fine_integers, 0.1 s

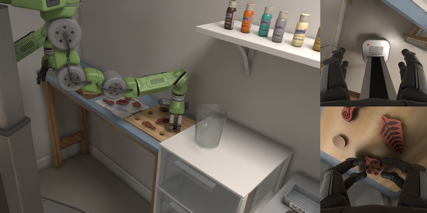R 403 -557 15, 0 0 -100, 97 25 0, 32, tips 18 -23 131, 18 24 130, -18 24 131, -18 -24 131. L 315 46 149, 0 0 -100, 0 -100 0, 126, tips 18 74 147, 18 -74 147, -18 -74 147, -18 74 147. Base. Camera -806 -842 784, 84 26 -47, 33 -94 7
40294,-55691,1492,19287,24792,-16,3165,1842,-2321,13074,1842,2444,13024,-1842,2394,13076,-1842,-2385,13076,31477,4550,14869,-31405,3,21,12610,1842,7401,14657,1842,-7409,14653,-1842,-7409,14653,-1842,7409,14653,0,0,0

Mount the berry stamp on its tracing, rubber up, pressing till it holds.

40298,-55691,1492,19288,24793,-16,2602,1842,-2242,13076,1842,1944,13024,-1842,1894,13076,-1842,-1885,13076,31479,4566,14868,-31405,3,26,12610,1842,7401,14657,1842,-7409,14653,-1842,-7409,14653,-1842,7409,14653,9,-19,-2
